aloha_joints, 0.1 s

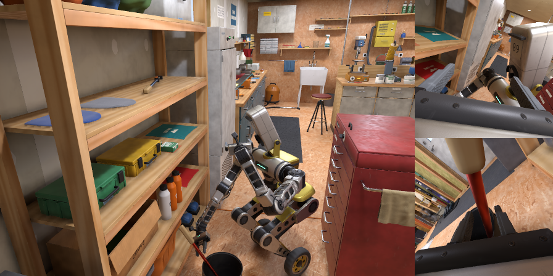R joints 51 -9 145 22 144 68 67, 538 -14 321, 48 85 -20, 66 -50 -55, 42. L joints 84 25 -26 88 -36 83 -21, 335 60 1016, -48 -87 -7, -87 47 13, 110. Torso joints 44. Camera 1120 1172 1539, -45 -83 -34, -88 48 -2
[1.458, 0.444, -0.455, 1.529, -0.627, 1.456, -0.364, 1.00, 0.883, -0.160, 2.532, 0.376, 2.515, 1.182, 1.177, 0.38, 0.044]

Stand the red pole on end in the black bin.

[1.457, 0.444, -0.455, 1.529, -0.627, 1.456, -0.364, 1.00, 0.920, -0.176, 2.541, 0.504, 2.526, 1.257, 1.127, 0.38, 0.044]
